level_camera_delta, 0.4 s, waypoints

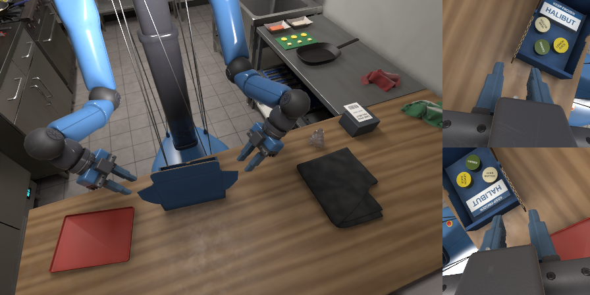R -285 577 297, 59 81 -7, -15 3 -99, 32. L 60 578 368, -54 79 -29, -48 0 88, 33. Base. Camera 1553, -2 80 59, 100 3 0

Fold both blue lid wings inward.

R496498487498490497500 L499498495500500500500 B500500500
